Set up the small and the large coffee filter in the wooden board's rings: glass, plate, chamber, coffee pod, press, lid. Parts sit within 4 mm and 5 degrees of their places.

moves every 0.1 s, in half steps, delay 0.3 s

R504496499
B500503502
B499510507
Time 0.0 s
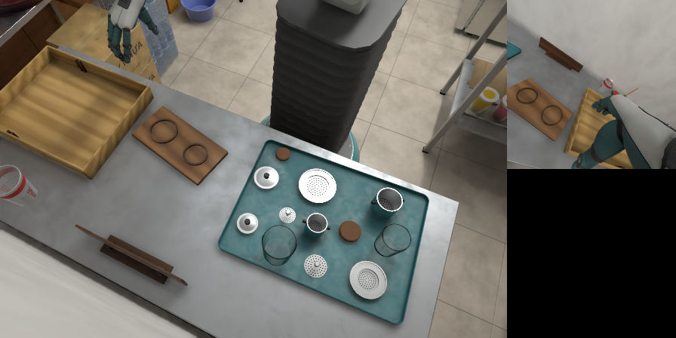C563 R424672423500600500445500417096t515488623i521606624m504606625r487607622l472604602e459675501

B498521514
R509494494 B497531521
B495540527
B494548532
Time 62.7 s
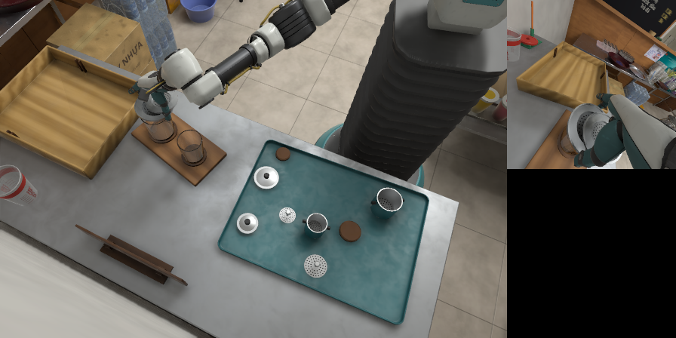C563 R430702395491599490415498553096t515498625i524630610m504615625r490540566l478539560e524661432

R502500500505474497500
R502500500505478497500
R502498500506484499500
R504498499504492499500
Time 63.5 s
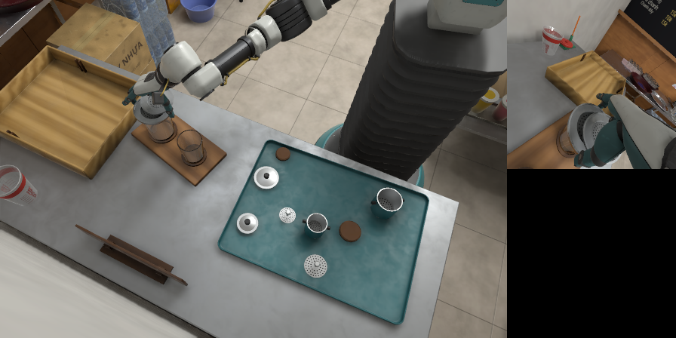C563 R429704394497600495404499527096t515498625i524630610m504615625r490540566l478539560e523661436

hold
R507494505
hold
hold
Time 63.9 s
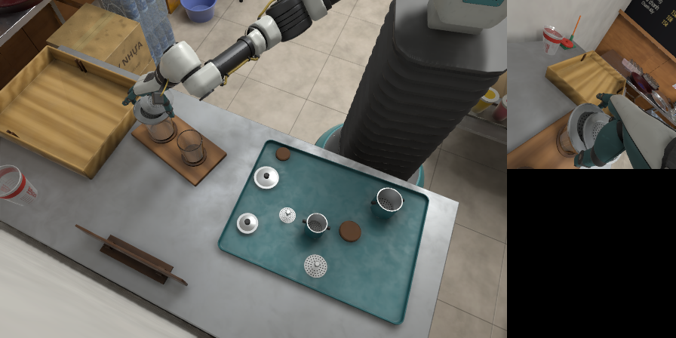C563 R429704394497600495404499527096t515498625i524630610m504615625r490540566l478539560e523661436

hold
R502500500
R502506500
R502510500
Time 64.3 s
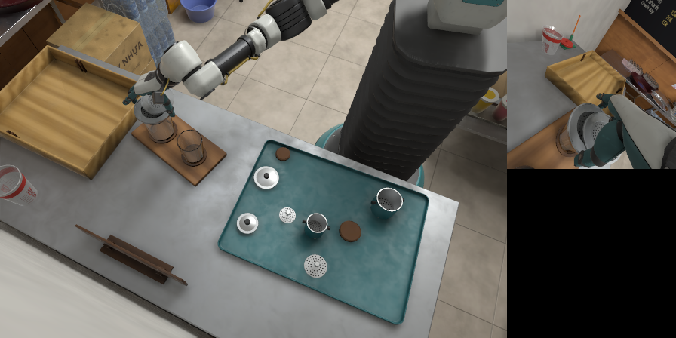C563 R430704395497600495404499528096t515498625i524630610m504615625r490540566l478539560e522661437

R502510502
R502508502
R504508501
hold
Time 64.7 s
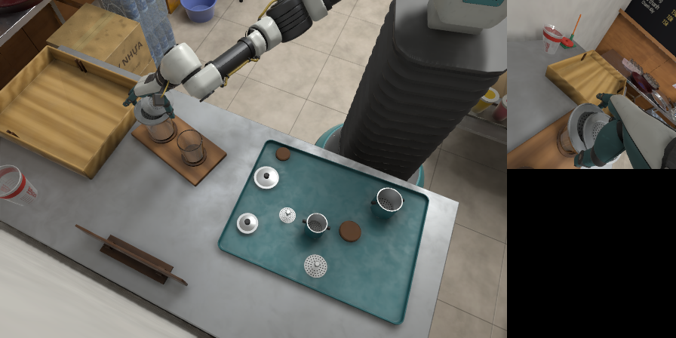C563 R429706394497600495404499528096t515498625i524630610m504615625r490540566l478539560e523661435

hold
hold
hold
hold
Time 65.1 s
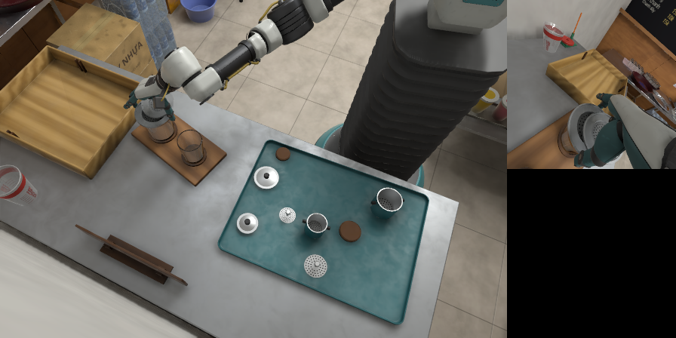C563 R429708394497600495404499528096t515498625i524630610m504615625r490540566l478539560e523661434

Rt499500501i500502498m500500501
Rt499502501m500500501
Rt498502501m500499500
Rt497501500i500502498
Rt497499500
Rt497494498i500502498m500499500
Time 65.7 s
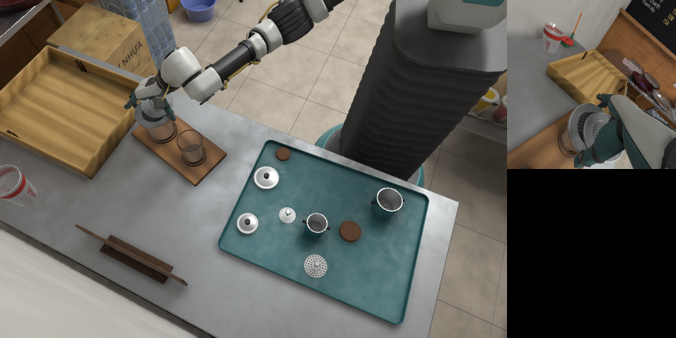C563 R429708394497600495404499528096t514497625i524629611m504616625r490540566l478539560e524661434

Rt498492497i500502498
Rt504492498
Rt505496499i500502498
Ri500502498
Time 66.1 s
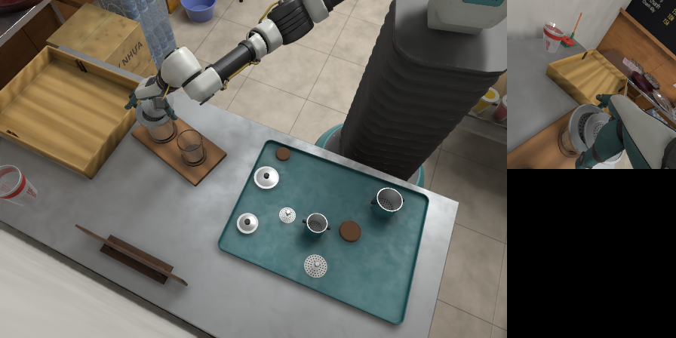C563 R429708394497600495404499528096t510491623i524628612m504615625r490540566l478539560e524662434

Rt502500500
Ri500502498
hold
R504492507498500500500i500502498
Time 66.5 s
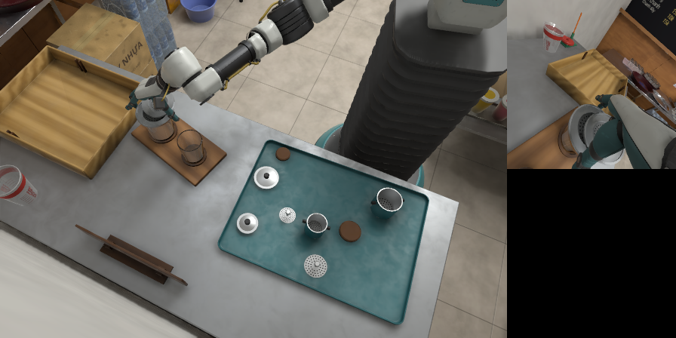C563 R429708394497600495404499528096t515487622i524626614m504615625r490540566l478539560e524662434

R503484516496498501500t501501500
R503480526496498503500i500502498
R505482534495496503500t500500501
R509488535493496504500t500498500i501502499
R508492529492496502500t500499500
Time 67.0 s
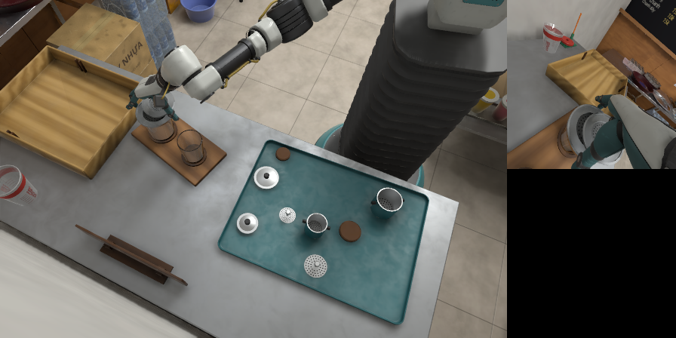C563 R429706396497600494404499527096t516487622i523624615m504615625r490540566l478539560e522661441

R507496517t500501500
R506496507t500501500i500502498
Ri500502498
hold
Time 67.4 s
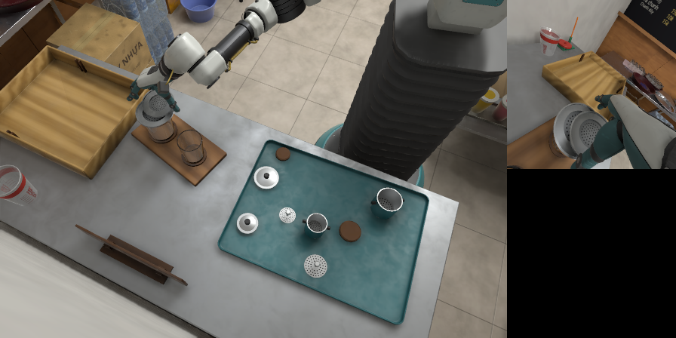C563 R429705402495599489403498524096t516487623i524626614m504615625r490540566l478539560e519657455

Rt500501500i500502498
Rt499500500i500486507m502491500
hold
Ri500487506
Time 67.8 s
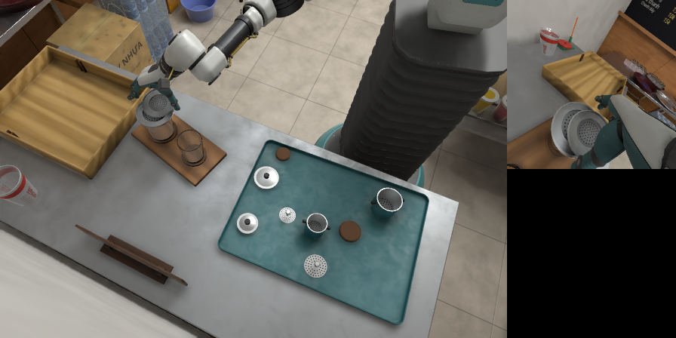C563 R430705402495599489403498524096t516487623i524624615m504615625r490540566l478539560e519657455

hold
hold
hold
hold
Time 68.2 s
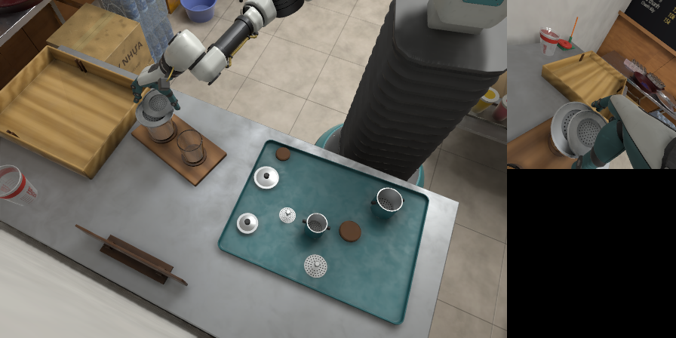C563 R430705402495599489403498524096t515487623i523605625m506606625r490540566l478539560e519657455

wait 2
R506496501
R508494500500500498500
hold
R506494501500500498500
hold
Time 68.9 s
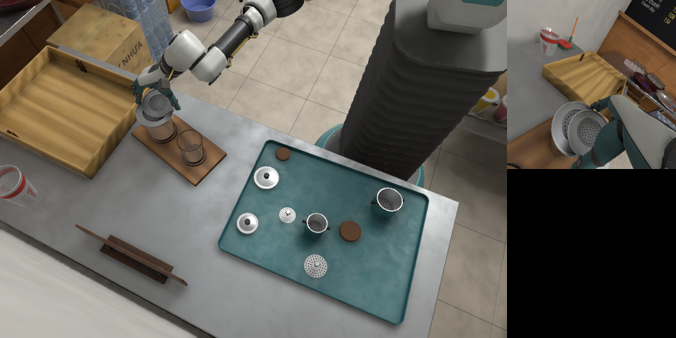C563 R430705402496599489403499524096t515487623i523603625m506606625r490540566l478539560e519657455

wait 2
Rt502508502m498494501
Rt502514503
Rt501512503m497494501
Rt500511502m497496501
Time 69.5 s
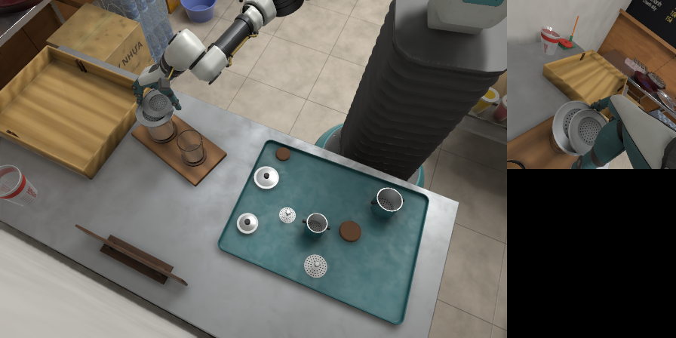C563 R430705402497599489403500524096t515488623i523603625m506606625r490540566l478539560e519657455

Rt499511501m497497501
Rt498512501m497497501
Rm498495501
hold
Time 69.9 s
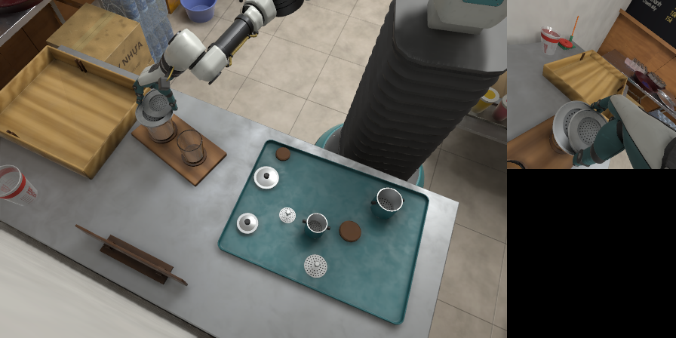C563 R430705402497599489403500524089t517499626i523603625m502602626r490540566l478539560e519657455

Rt499508501m501493501
hold
hold
R503490504
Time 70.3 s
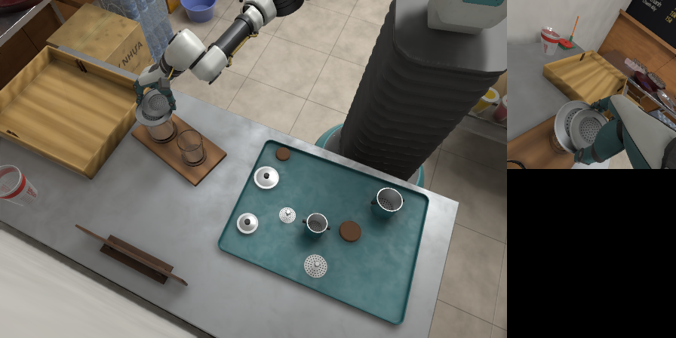C563 R430705401497599489403500524087t516502626i523604625m499604626r490540566l478539560e519657455

R505482503
R508470500498502500500
R519462494496504501500
R547458480495512503500
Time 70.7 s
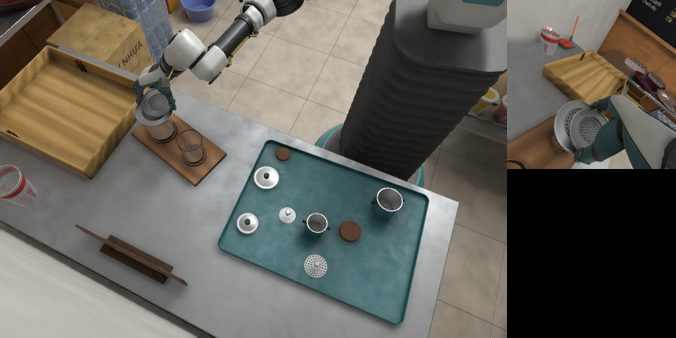C563 R430704402497599489403500524087t516502626i524604625m500604626r490540566l478539560e518656456

R577464466491522506500
R597484456489528506500
R603504453489530506500
R595518456489528506500
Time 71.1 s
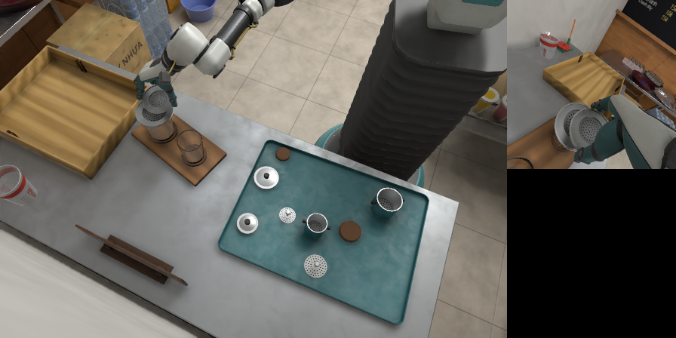C563 R436698399494599486405499530087t516502626i524604625m500605626r490540566l478539560e516649462

R583520459491524508500
R567518466493520506500
R552512475495514503500
R530506488496508503500
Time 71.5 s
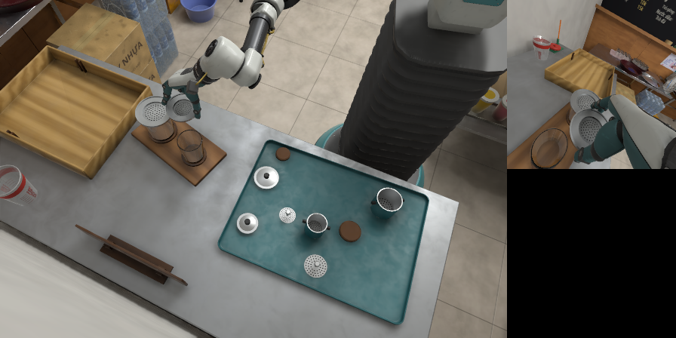C563 R457700389485597481414496550087t516502626i524604625m500605626r490540566l478539560e522663459

hold
hold
hold
hold
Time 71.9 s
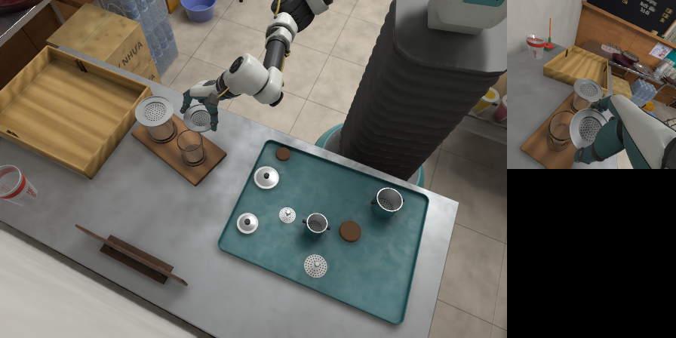C563 R463702385481596479418496556087t516502626i524604625m500605626r490540566l478539560e527671454

R502496500
R500498498
hold
hold
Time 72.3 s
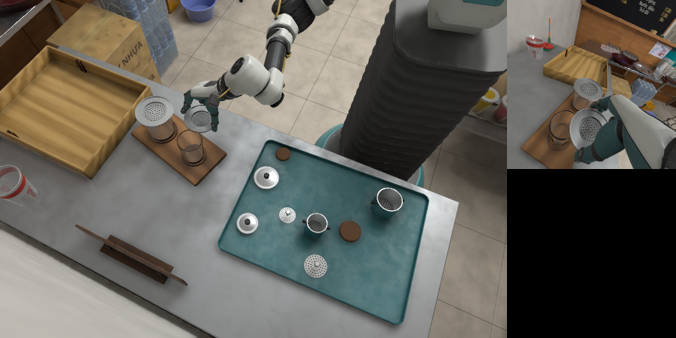C563 R463702385481596479417496556087t516502626i524604625m500605626r490540566l478539560e527671454

hold
R494498489
R483498475
R476502460502500500500
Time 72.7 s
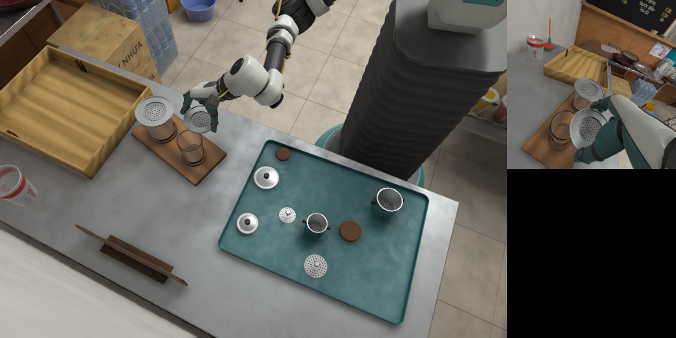C563 R463702385481596479417496556087t516502626i524604625m500605626r490540566l478539560e527671453

R473506457502500502500
R475512458
R479516466
R487518478502500502500
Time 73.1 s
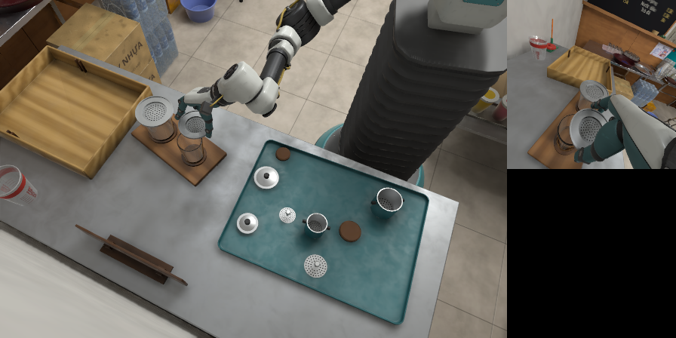C563 R457704377481596480417496556087t516502626i524604625m500605626r490540566l478539560e532675441

R494516491
R500512498
R500510502
R502510502
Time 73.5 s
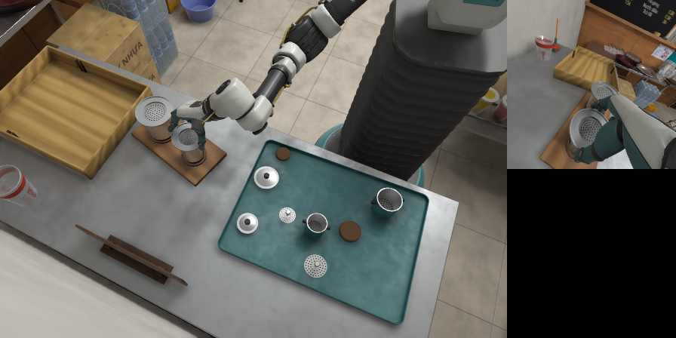C563 R454708373481596481417495556087t516502626i524604625m500605626r490540566l478539560e535676431

R502510502
hold
hold
R502500502
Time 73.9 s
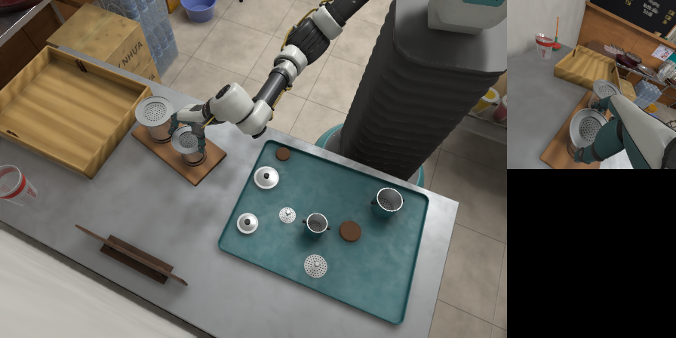C563 R454710373481596481417495556087t516502626i524605625m500605626r490540566l478539560e536676431

R502500502
hold
Rt500504501i500501500m500496501
Rt500499500i500501500m500499500
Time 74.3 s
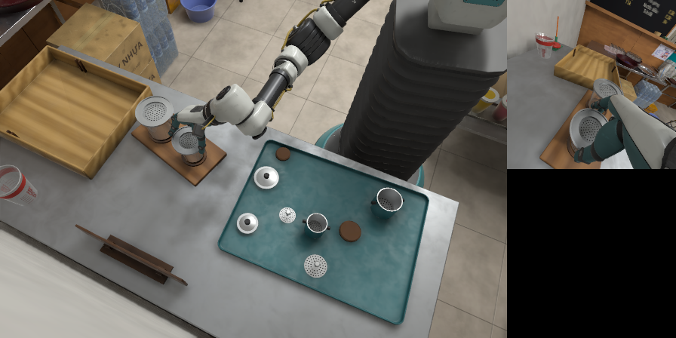C563 R454711373481596481417495556088t516502626i524605624m499605626r490540566l478539560e536676431

Rt500498500i500502499m500499500
Rt500497500m500499500
hold
Ri500503499
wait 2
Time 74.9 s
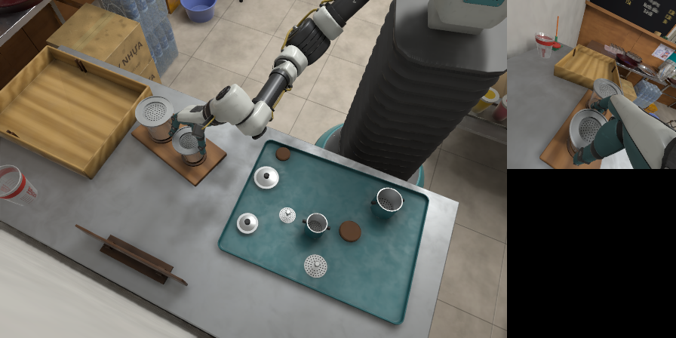C563 R454711373481596481417495556091t516498626i523603625m499605626r490540566l478539560e536676431

hold
hold
hold
R504494501
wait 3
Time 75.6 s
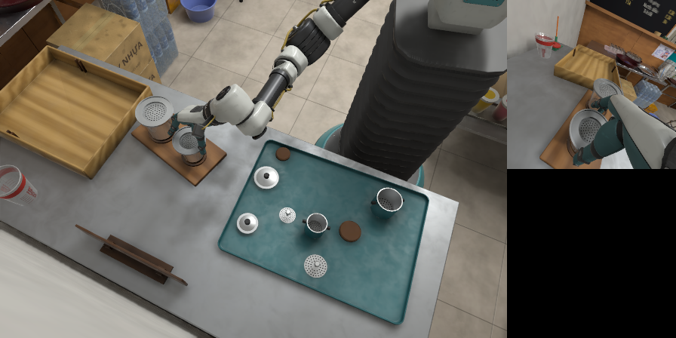C563 R454711373481596481417495556092t516498626i523606624m499605626r490540566l478539560e536676431

Rt498488496
hold
hold
hold
hold
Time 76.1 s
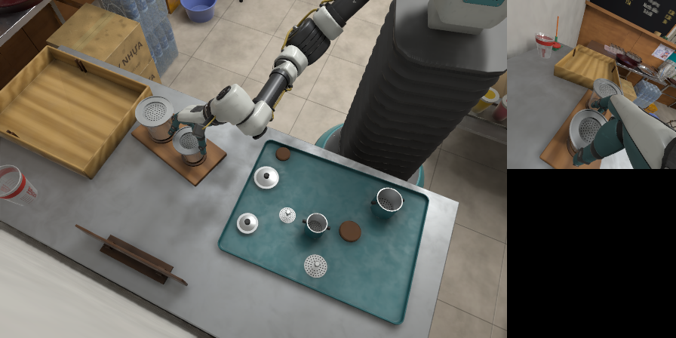C563 R454711373481596481417495556096t515490623i523606624m499605626r490540566l478539560e536676431

hold
R502496502
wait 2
R506472501498498500500
R510452500498496500500
R508458500498496500500
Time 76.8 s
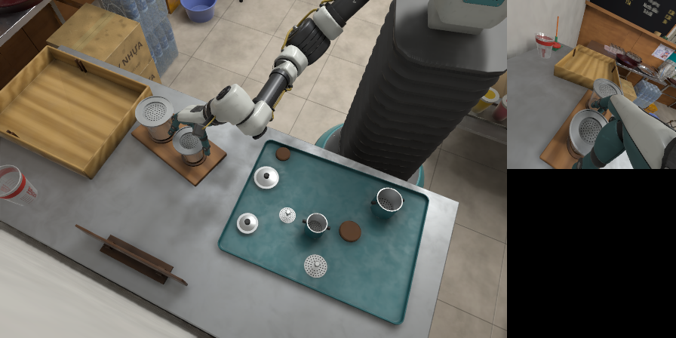C563 R454711373481596481417495556096t514486622i523606624m499605626r490540566l478539560e536676431

hold
R502494500
R502496500
hold
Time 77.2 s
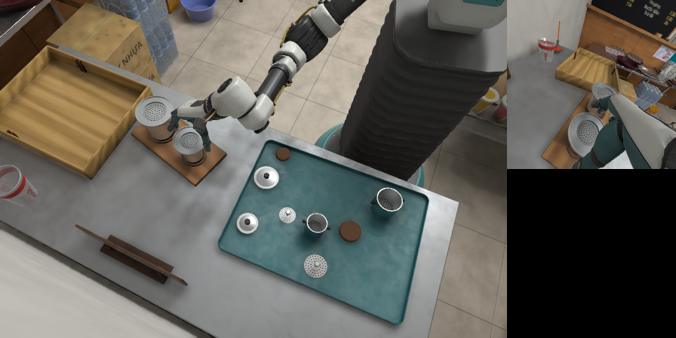C563 R455704373481596480416495554096t514486622i523606624m499604626r490540566l478539560e534675433

R512486500498496502500t501519502i500488501m507490499
R527470494496492503500
R552464483493482504500t500510501i500487500m505490499
R576474470489472504500t500505500i500495500
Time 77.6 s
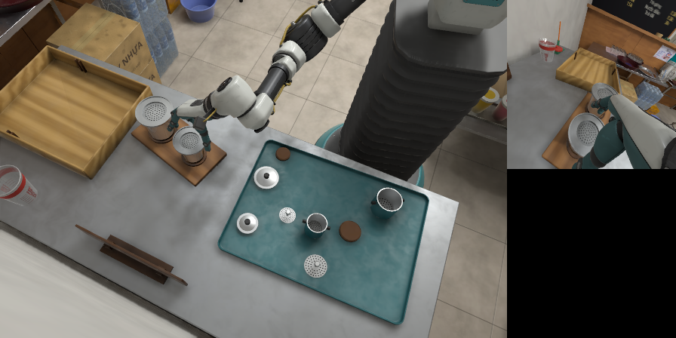C563 R455704373481596479416495554096t514487622i523606624m500604626r490540566l478539560e534675433

R592490459487466505500i500495500m500495500
R595500454484464503500t500507500i500498500m500498500
R594508450484462501500t500514500i500494500m500494500r500501498l501500498
R592512449484462501500t500499500i500499500m500498500r500501500l501500500
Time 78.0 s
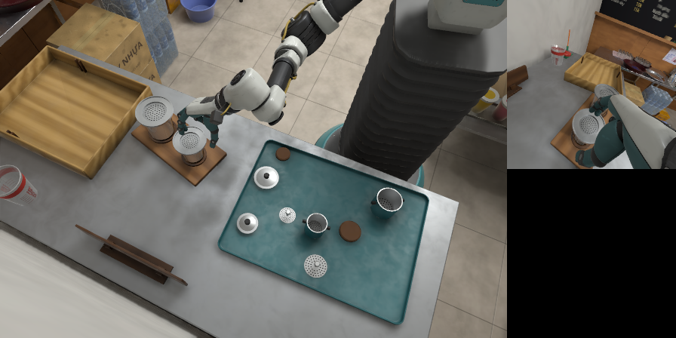C563 R467699368482594471409495542073t515504624i523591625m506592625r490540566l478539560e535679442

R592514449484462501500r500500501
R592516449484462499500r500500501l500500501
R592518449484462499500t500497500
R589518447483462497500
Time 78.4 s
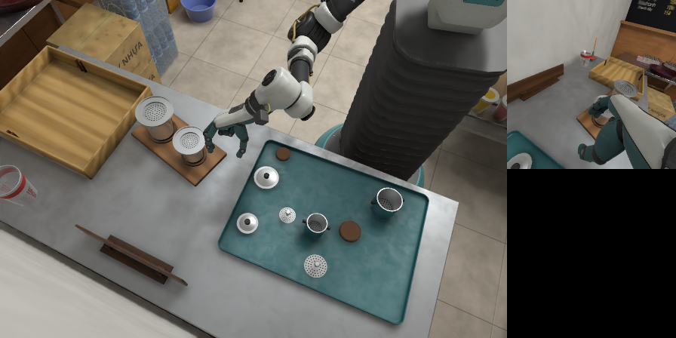C563 R488702356491589456401497514064t515508624i523587625m506588625r490540566l479539560e542686446

R589520447485462497500
R589520447485462497500
R589522447485462495500
R587522448484464493500
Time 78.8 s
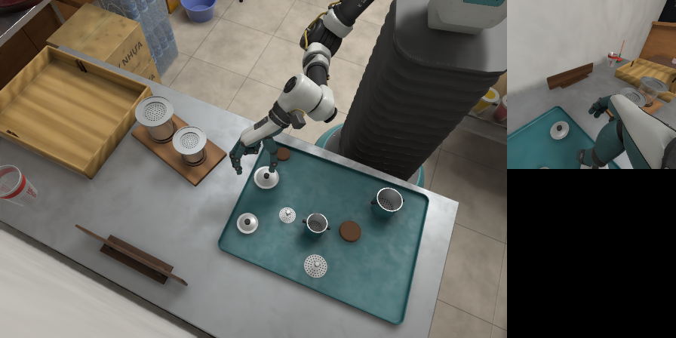C563 R507706345505584446401498488068t515505624i523588625m506588625r490540566l479539560e552693447

R583522448486466493500
R576520454487468495500
R563514461489472496500
R549512470493478495500
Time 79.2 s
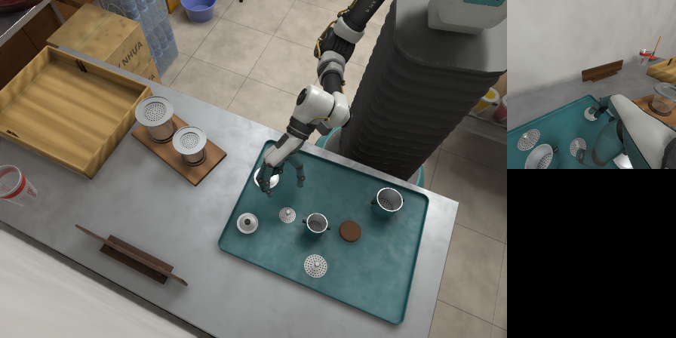C563 R525711334523578441407500463068t515505624i523588625m506588625r490540566l479539560e563698444

R533506479495486497500
R517502493
hold
hold
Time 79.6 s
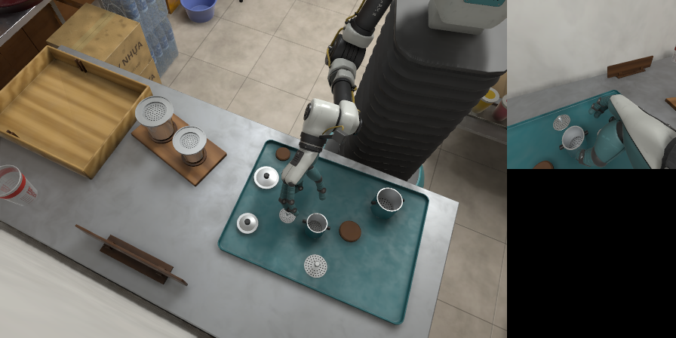C563 R535714327534574442414500449068t515505624i523588625m506588625r490540566l479539560e568699441

hold
hold
hold
hold
R502498500
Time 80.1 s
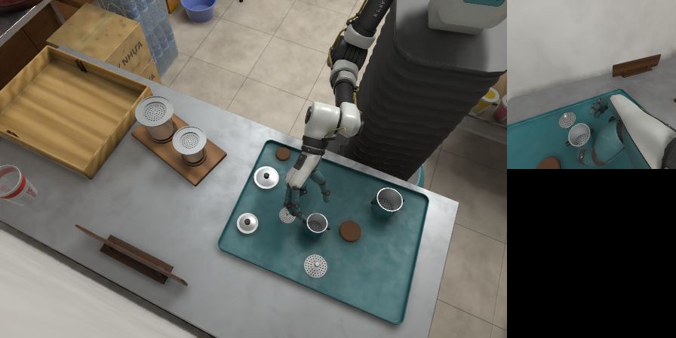C563 R536714327535573442414500448068t515505624i523588625m506588625r490540566l479539560e569699441

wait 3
R508512488
R515528474500498498500
R518542470
R515546473
R511542484
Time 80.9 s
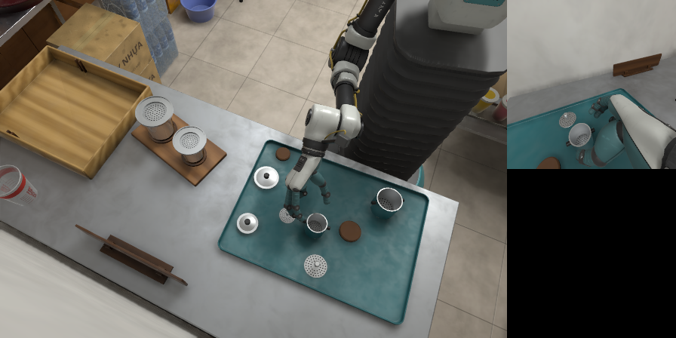C563 R537717324536573442415500448068t515505624i523588625m506588625r490540566l479539560e571700439

R506530491
R505516497
hold
R502496502
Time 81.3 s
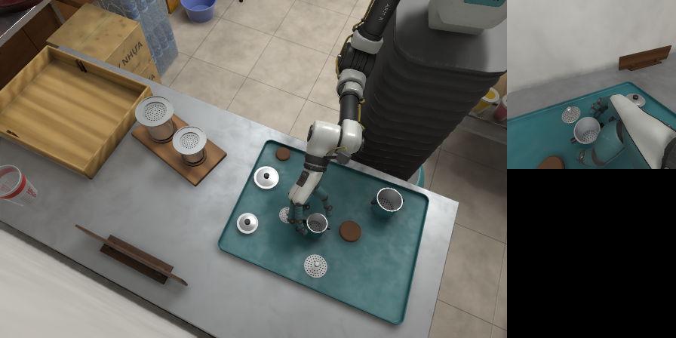C563 R540726320536573442415500447068t515505624i523588625m506588625r490540566l479539560e575700435

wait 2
Rt500513500i500488500m500488500
hold
Rt500502500i500499500m500499500
Rt500506500i500499500m500499500r500500499l500500499
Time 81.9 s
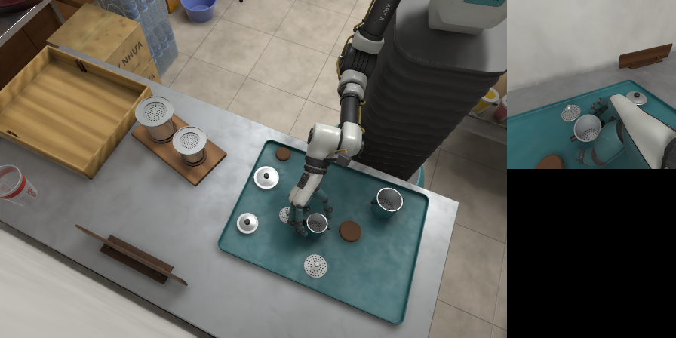C563 R540727320536573442415500448067t515506624i523587625m506588625r490540566l479539560e575700435

Rt501512499i500496500m500496499r500500497l500500497
Rt501515498i500492499m500493498l501500497
Rr500500497
Rt501514498i499491499m500492499r500500497l501501497
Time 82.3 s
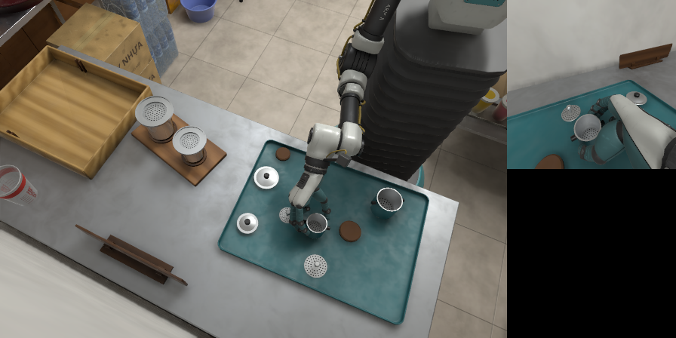C563 R540727320536573442415500448050t515515625i523580625m506580625r490540566l479539559e575700435

R499486504500502500500
R494466509500506500500r500500497l500500498
R478446523500512502500r500501497l500500498
R459434539500522502500
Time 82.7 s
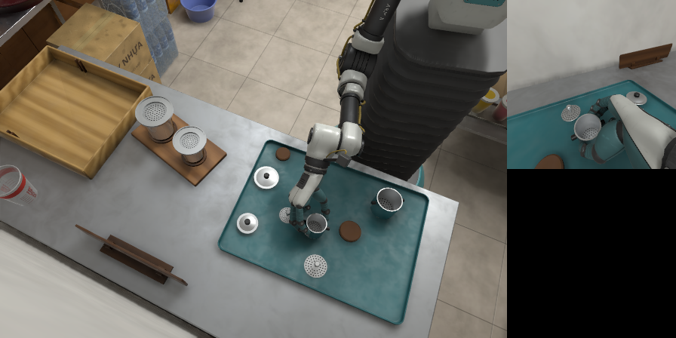C563 R539726320536573442415501448048t515516624i524579625m506579625r490540561l479540555e575700435

R446434554500532500500r500501497l500501498
R437438562500538500500
R435444564500538500500
R433450562500538500500r499501499l500501499
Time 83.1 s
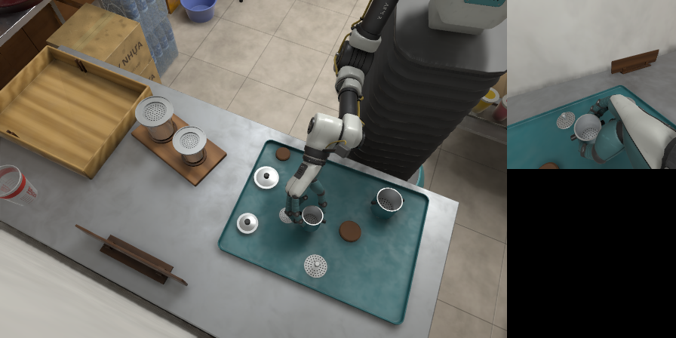C563 R531715327527573437408500461048t515516624i523579625m506579625r490541558l479540553e570700440

R433456562500540500500
R433460562500540500500
R435462562500540500500
R435464562500538500500
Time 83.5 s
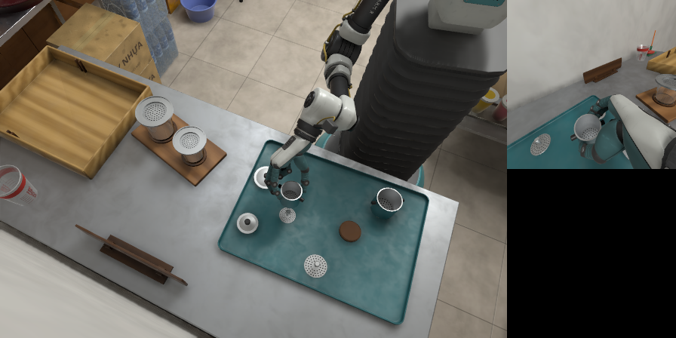C563 R519706338511573433401500484048t515516624i523579625m506579625r490542556l478541551e561697448

R433466561500538502500
R433468561502540502500
R435470560502540500500
R435470560500540500500
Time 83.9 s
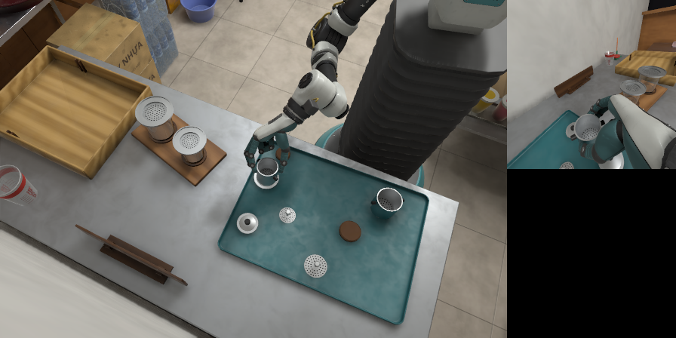C563 R504699351493573432401501511048t515516624i523579625m506579625r490542556l478542551e549691455

R433472561500540500500
R433476561500540500500
R433478561502538502500
R434482558502538502500
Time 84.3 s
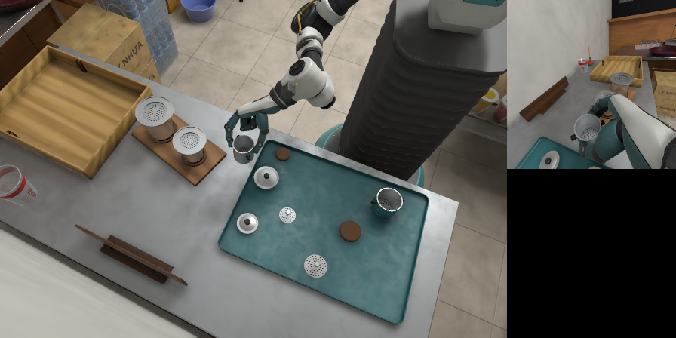C563 R489693363474573437408500538048t515516624i523579625m506579625r490542556l478542551e538682460

R438488555502538500500
R443498550500534500500
R455508540500528500500
R471520528500518500500
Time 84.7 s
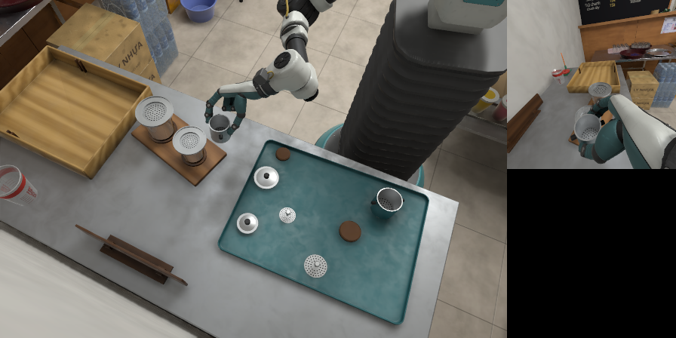C563 R474690376458573446421500562048t515516624i523579625m506579625r490542556l478542551e529672463

R485520515500510500500
hold
hold
R502496500
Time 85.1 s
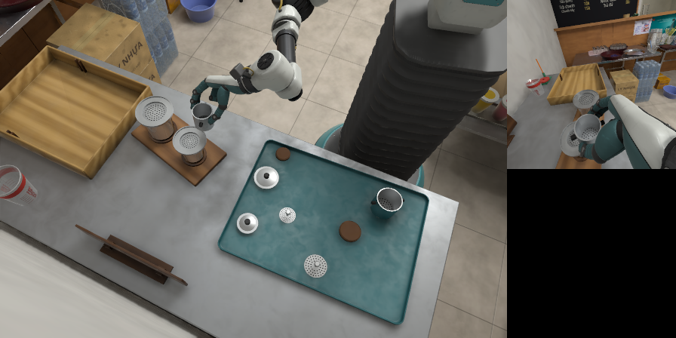C563 R465693384450573454433500574048t515516624i523579625m506579625r490542556l478542551e528670463

hold
R500498498
R487498486502502500500
R472502471
R461508461
